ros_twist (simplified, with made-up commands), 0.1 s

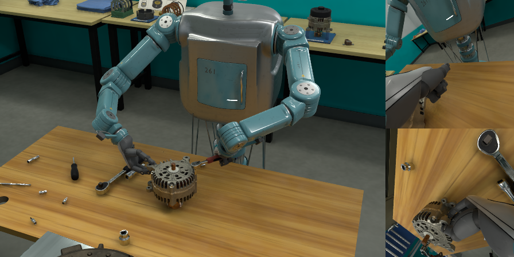R 563 -92 130, 13 99 1, 0 1 -100, 7, tips 17 37 123, 21 66 126, 4 53 121. L 466 143 97, -9 15 -98, 66 75 6, 0, tips 54 -100 78, 24 -43 57, 5 -40 54. Base. Camera 1671 511 958, -81 -33 -48, -37 93 -1

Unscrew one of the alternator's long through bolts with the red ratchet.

right_twist: {linear: {x: 0.000, y: 0.000, z: 0.000}, angular: {x: 0.00, y: 0.00, z: 0.00}}
right_gripper: {position: 0.000}
right_thumb: {thumb_x: 0.000, thumb_y: 0.000, thumb_z: 0.000}
right_index: {index_x: 0.000, index_y: 0.000, index_z: 0.000}
right_middle: {middle_x: 0.000, middle_y: 0.000, middle_z: 0.000}
left_twist: {linear: {x: -0.087, y: -0.218, z: -0.004}, angular: {x: 0.03, y: -0.06, z: 1.90}}
left_gripper: {position: 0.000}
left_thumb: {thumb_x: 0.000, thumb_y: 0.000, thumb_z: 0.000}
left_index: {index_x: 0.000, index_y: 0.000, index_z: 0.000}
left_middle: {middle_x: 0.000, middle_y: 0.000, middle_z: 0.000}
cmd_vel: {linear: {x: 0.000, y: 0.000}, angular: {z: 0.00}}
